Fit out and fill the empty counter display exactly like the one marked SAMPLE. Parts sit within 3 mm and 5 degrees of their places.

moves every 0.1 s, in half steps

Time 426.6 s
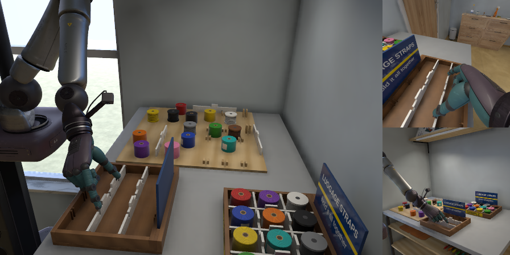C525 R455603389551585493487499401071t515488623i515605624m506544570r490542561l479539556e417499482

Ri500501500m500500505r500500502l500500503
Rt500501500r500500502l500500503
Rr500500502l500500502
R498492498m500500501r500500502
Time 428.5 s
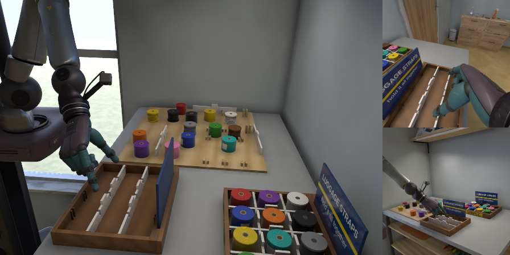C525 R455592389552585493487499401070t515489623i516605624m506543577r490540566l478539559e400490479

Ri507501500m499538546
Ri506501500m501559537
Rm501544517
Rm501525501
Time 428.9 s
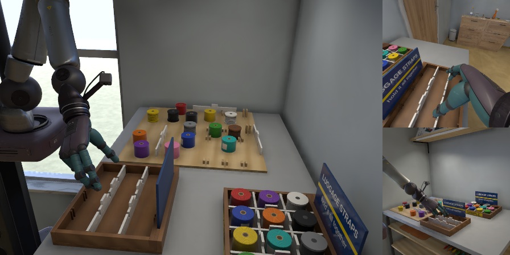C525 R455592389552585493487499401096t515488623i523606624m506596626r490540566l478539559e400490479

Rm500511499
Rm500507500
R500500508500498500500t500511501i500484501m500487500
R504500522500496500500m500488500
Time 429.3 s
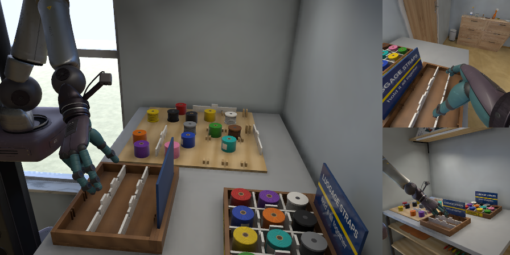C525 R455592389552585493487499401096t515491624i524601625m506602625r490540566l478539559e400490479

R511500542500490504500t500514501i500487501m500488500
R519500562500478508500t500512500i500488500m500488500
R521500570500468510500t500513500i500488500m500488500
R523500572500460512500t500512500i500490500m500488500
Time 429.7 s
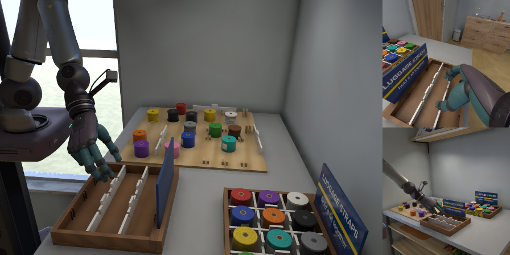C525 R457592397549587498496499400060t515508624i523582626m506584625r490540566l478539559e395489481

R521500568498456514500t500511500i500488500m500488500
R521500566498454516500t500510500i500488500m500488500
R521500566498452516500t500510500i500487500m500488500
R521500566496452516500t500510500i500494500m500489500
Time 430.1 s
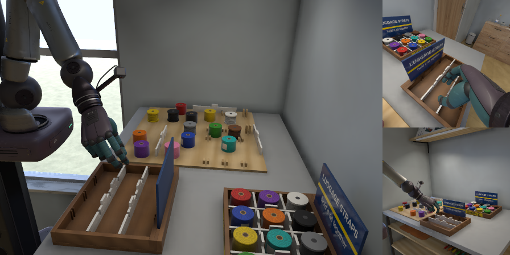C525 R461592408541591508520499402032t515521625i524567626m506569625r490540566l478539559e386486475

R521498566496452516500t500510500i500494500m500495500
R521498566494452514500t500501500i500498500
R521496566494452514500t500504499i500495499m500497499r500500499l501500499
R521496568492452512500t500504500i500499500m500498500r500500501l500500501
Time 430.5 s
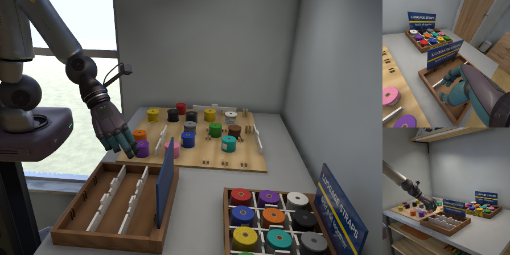C525 R464592419531594515544500410020t515528624i524562626m506563625r490540566l479539559e378484468

R521498568490452512500t500504499i500498499m500498499r500501500l501500500
R521498570490450512500t500505499i500498499m500498499r500501498l500501498
R521500570490450512500t500501500i500501500m501500500r500500501l500500501
R521500570490452512500m500501501r500499501l500500501
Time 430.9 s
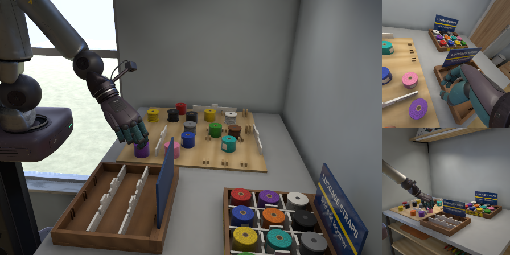C525 R467592429520597516566499425012t515533624i524560625m506561624r490541565l479539558e377484466

R521500570488452512500m500501501
R519500570488452510500
R521500570486452508500
R519500570486452508500
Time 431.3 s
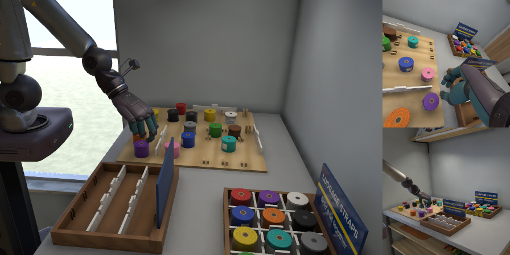C525 R470593440510599514583500444015t515532624i524562625m506562625r490540566l479539559e377484465

R519502572486452508500
R519502570486452506500
R519502572486452504500
R521504574486452504500
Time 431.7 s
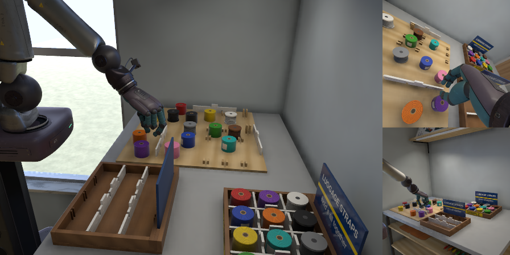C525 R474593450503600508594500467015t515532624i524562625m506562625r490540566l479539559e379484465

R519506574486456504500
R519510572488462502500
R517514564492472500500
R513518552
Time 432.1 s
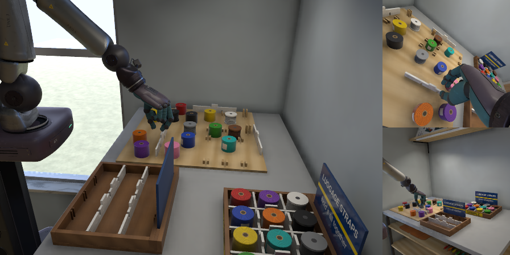C525 R477595461500600501599500488015t515532624i524562625m506562625r490540566l479539559e383485466

R509516536498492500500
hold
hold
hold
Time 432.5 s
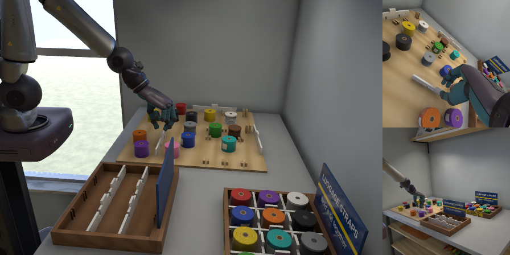C525 R478597466500600500600500491015t515532624i524562625m506562625r490540566l479539559e386485468

hold
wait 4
R498506500
R498514500
R498526500
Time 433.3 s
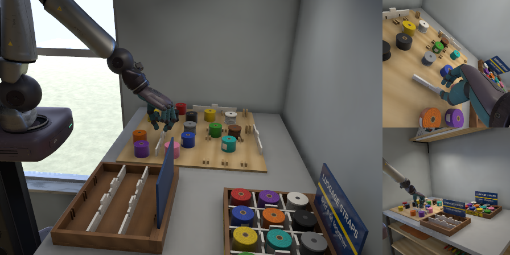C525 R478598466500600500600500491015t515532624i524562625m506562625r490540566l479539559e386485468

R498532500
R498534500
R498532500
R498528500
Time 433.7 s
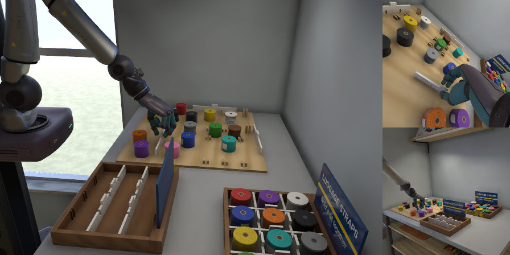C525 R478603466500600500600500492015t515532624i524562625m506562625r490540566l479539559e391486468

R500522498
hold
hold
hold
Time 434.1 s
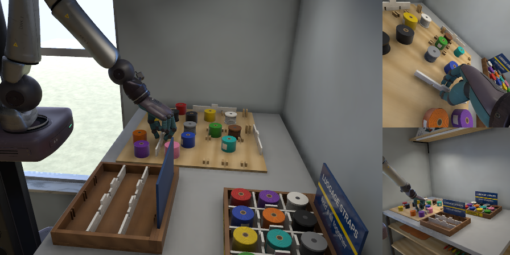C525 R479605466500600500600500491015t515532624i524562625m506562625r490540566l479539559e393487468

hold
Rt500505500i500496500m500495500
hold
Ri500495500m500495500
Rt500504500i500495500m500495500
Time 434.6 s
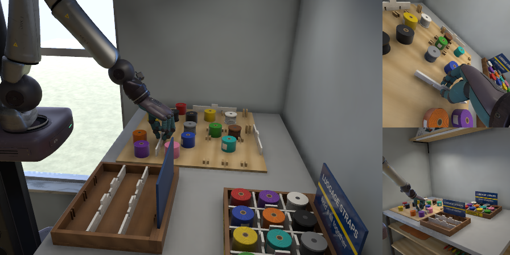C525 R479605466500600500600500491005t515537624i524557625m506556626r490540566l479539559e393487468

Rt500504500i500495500m500495500
Rt500502500i500495500m500494500
Rt500503499i500499499m500498499
Rt500505498i499499499m500499498r500500498l500500498
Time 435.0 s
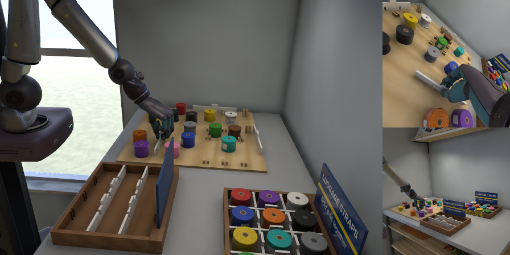C525 R479605466500600500600500491002t515537625i524554626m506554626r490540566l479539559e393487468

Rr500500497
Rr500500497l501500497
Rr500500497l501501498
hold
hold
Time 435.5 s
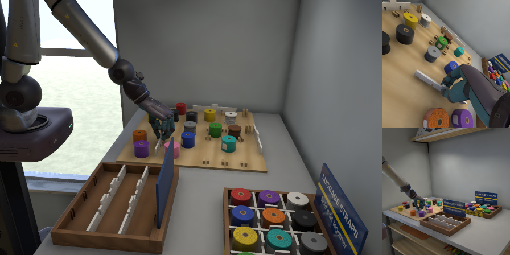C525 R479605466500600500600500491002t515538624i523555626m507555625r490540562l479540556e393487468

R498482500r500501499l500500499
R498464498
R494442488500502500500
R488430472500506500500
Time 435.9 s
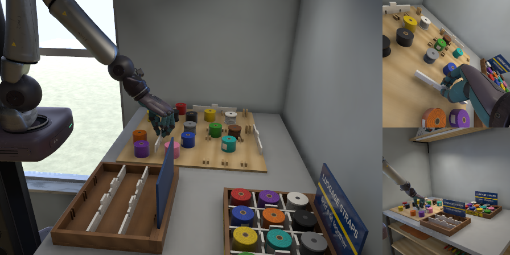C525 R478602466500600500600500491002t515538624i523555626m507555625r490541561l479540555e390486468

R481432452500520500500
R475442440500532500500
R473456434500542500500
R473468434500548500500
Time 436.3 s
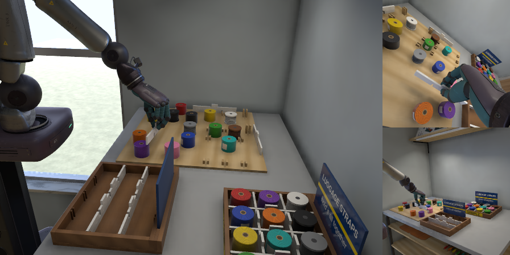C525 R475592458500600500598500478002t515538624i523555626m507555625r490541561l479540555e380484467

R475476434500550500500
R475480436498550500500
R477480436498552500500
R477482438498552500500
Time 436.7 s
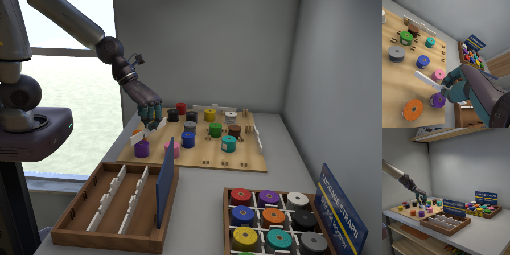C525 R471589449500600500589500454002t515538624i523555626m507555625r490541561l479540555e375484466

R477484436500552498500
R477484436500550498500
R475486436500550500500
R477488436500550500500
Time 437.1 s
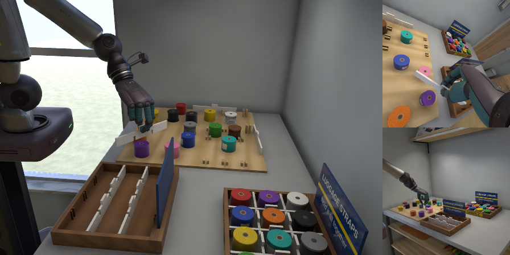C525 R468586439500600500573500431002t515538624i523555626m507555625r490541561l479540555e373484465

R477490436500550500500
R479492436500550500500
R481494434500550500500
R483496434500550500500
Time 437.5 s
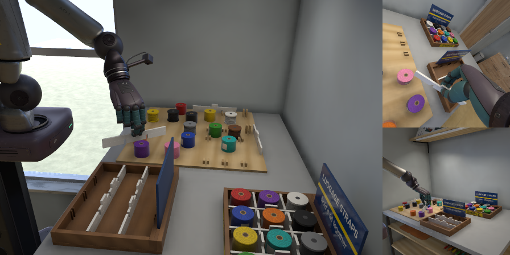C525 R464585429501600500552500414002t515538624i523555626m507555625r490541561l479540555e375484466

R485500432500550502500
R489504434500550502500
R493510434500550500500
R497516434498550500500
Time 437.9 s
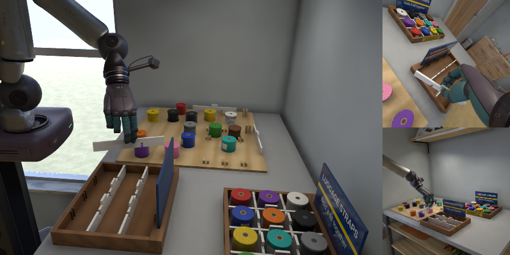C525 R462585419500600501527501404002t515538624i523555626m507555625r490541561l479540555e382485468

R503524436498550500500
R507532438498550500500
R511540442500542500500
R511546448500532500500
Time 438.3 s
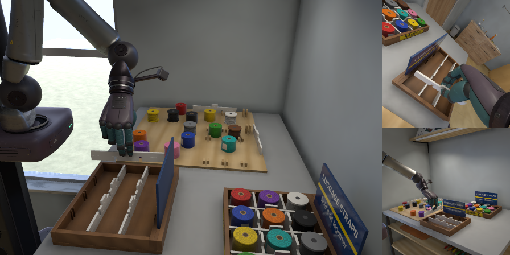C525 R463590410500600500501500400002t515538624i523555626m507555625r490541561l479540555e396488472

R507546462500520500500
R504540478
R500526490
R498514496
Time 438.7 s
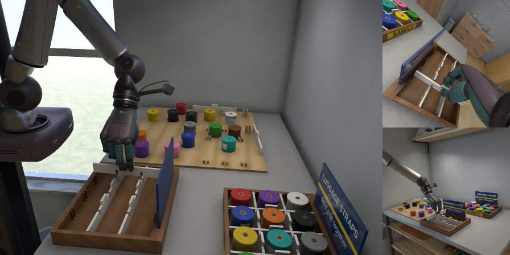C525 R464596405500600500492500400002t515538624i523555626m507555625r490541561l479540555e405491473

hold
hold
hold
Rt501504499i500498499l501499500
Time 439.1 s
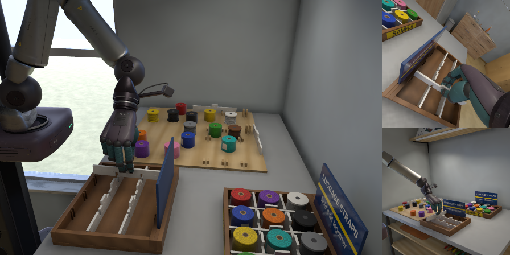C525 R464597405500600500492500400002t515538624i523555626m507555625r490541561l479540555e406491473

hold
hold
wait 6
R498498500496498500500
R498498500494496500500
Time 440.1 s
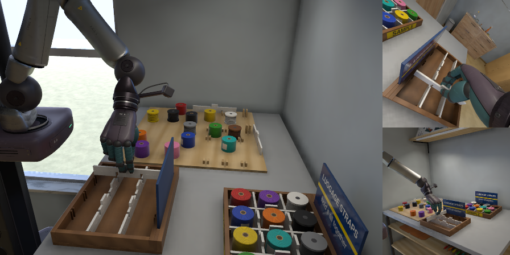C525 R464597405500600500492500400002t515538624i524555625m507555625r490541561l479539555e406491473

R498500500494496500500
R498504500496496500500
R498506498
R498508498
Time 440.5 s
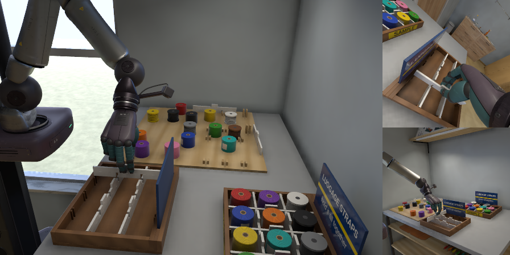C525 R464598405500600497494497400002t515538624i524555625m507555625r490541561l479539555e406492474

R496508498
R496508500
R496506500
hold
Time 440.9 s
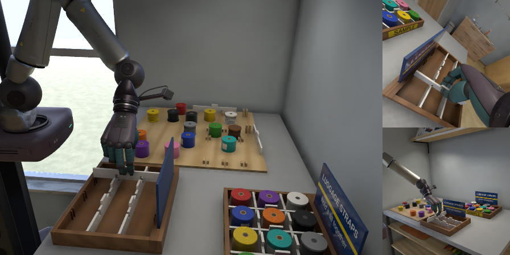C525 R464599405500600497494497400002t516538624i524555625m507555625r490541561l479539555e407492474

hold
R498500498
hold
hold
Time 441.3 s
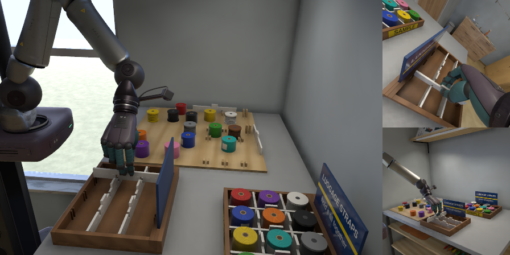C525 R464599405500600497494497400002t516538624i524555625m507555625r490541561l479539555e407492474

hold
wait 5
R498498500
R498496500
hold
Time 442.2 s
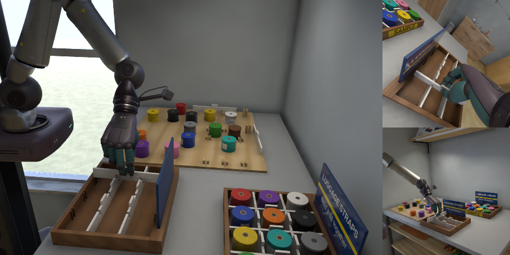C525 R464599405500600497494497400002t516538624i524555625m507555625r490541561l479539555e407492474

hold
R500500500
R500502500
R500504500500502500500
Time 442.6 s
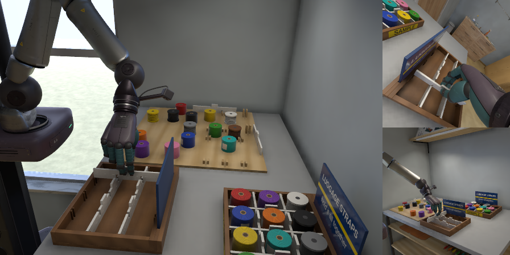C525 R464599405500600497494497400002t516538624i524555625m507555625r490541561l479539555e407492474

R498504500
hold
R496504500
hold
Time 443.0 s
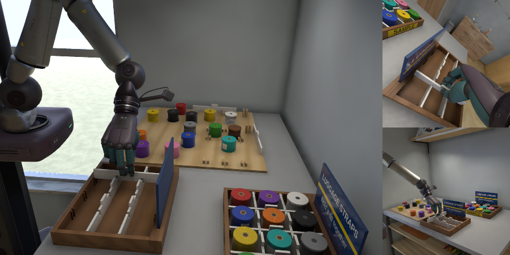C525 R464600405500600497494497400002t516538624i524555625m507555625r490541561l479539555e408492474

R498504498500498500500
hold
hold
hold
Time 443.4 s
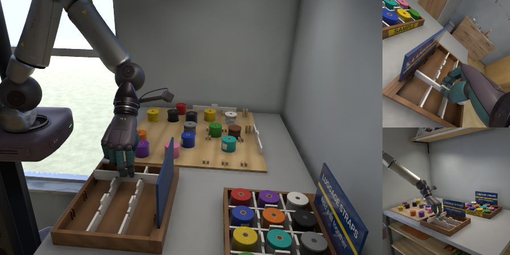C525 R464600405499600497494497400002t516538624i524555625m507555625r490541561l479539555e408493474

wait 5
R498502498
R498504498
R498508498
R498508500
R496506500
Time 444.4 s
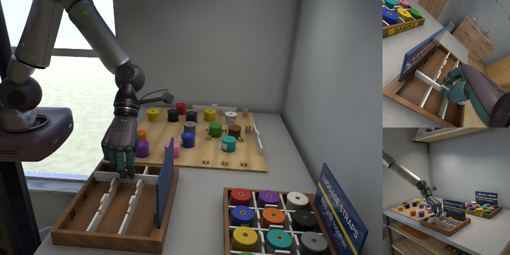C525 R464601405499600497494497400002t516538624i524555625m507555625r490541561l479539555e409493474

hold
hold
hold
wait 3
R498506500
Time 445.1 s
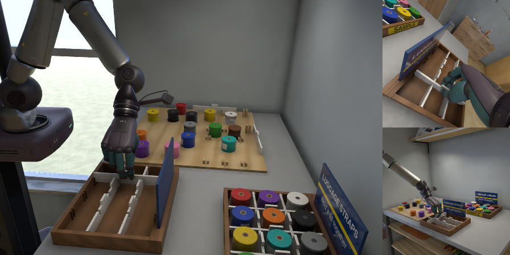C525 R464602405499600497494497400002t516538624i524555625m507555625r490541561l479539555e410493474

R498514500500498502500
R498516500
R498514498
R498508498500500500500
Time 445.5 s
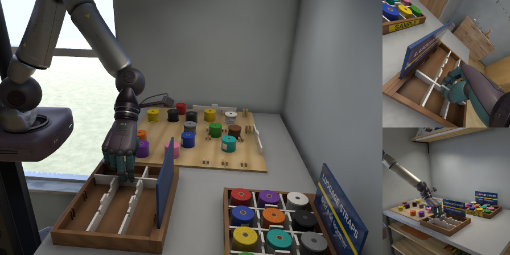C525 R464604405499600497495497400002t516538624i524555625m507555625r490541561l479539555e411494475

hold
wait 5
Rt500502500i500499500m500499500
Rt501500500i500499500m500499500
Rt500498500i500502500m500502500
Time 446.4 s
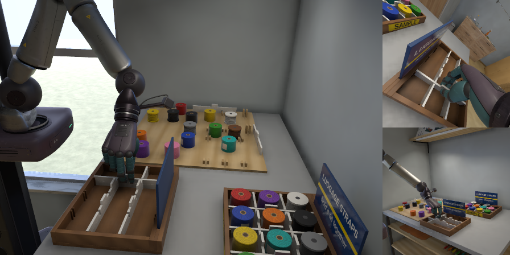C525 R464605405499600497495497400003t516537625i524555626m507555626r490541561l479539555e412494475

Rt500496500i500504500m500505500
Rt500495500i500505500m500505500
Rt500497500i500504500m500505500r500500501l500500501
Ri500503500r500500502l500500502
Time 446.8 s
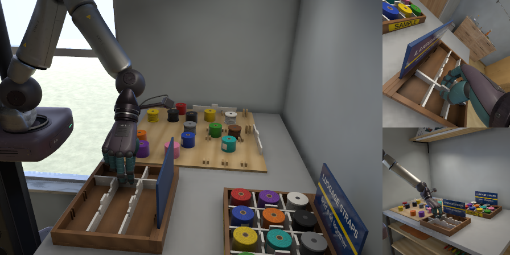C525 R464605405499600497495497400012t516533625i524560625m507560625r490541561l479539555e412494475

Rl500500503
R498490500t499499500r500500502l500500503
R498474500r500500502
R502456506r500500502
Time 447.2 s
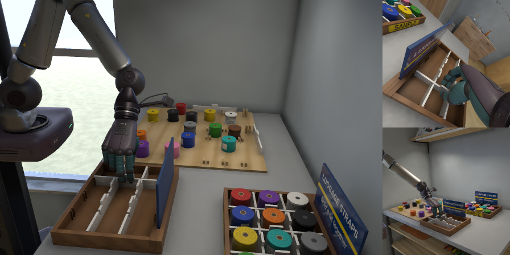C525 R464603405499600497495497400015t515532624i524562625m507562625r490541564l479539559e411494475

R510440518
R527434542500492500500r500500501
R545438569500484500500
R557448589502472500500
